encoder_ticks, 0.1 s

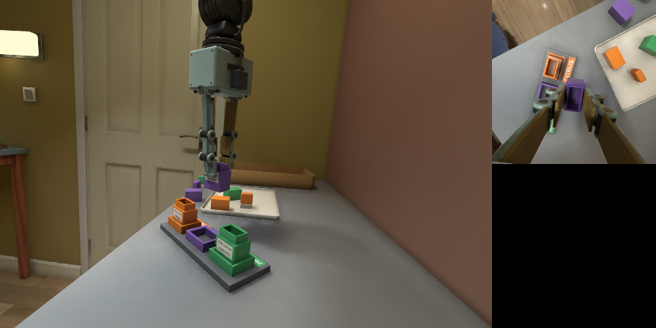R joints -3 34 108 1 37 -95, 764 41 162, 2 1 -100, 99 13 3, 34. Torso joints 143. Base. Camera 441 -385 252, 69 71 -15, 72 -69 8
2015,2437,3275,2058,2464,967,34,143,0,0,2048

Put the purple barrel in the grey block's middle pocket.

2043,2415,3323,2049,2454,1003,25,143,0,0,2048
